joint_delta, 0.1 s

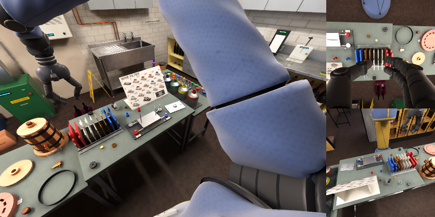R joints 128 3 -123 88 -56 40 81, 782 137 410, -2 6 -100, -10 99 7, 31, tips 0 -34 177, 15 20 178, -15 20 178. Torso joints 794. Base. Camera 131 -43 777, 64 -37 -67, -49 -87 0

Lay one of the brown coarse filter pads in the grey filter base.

R471510475488516476470486t500512500i500496500m500496500
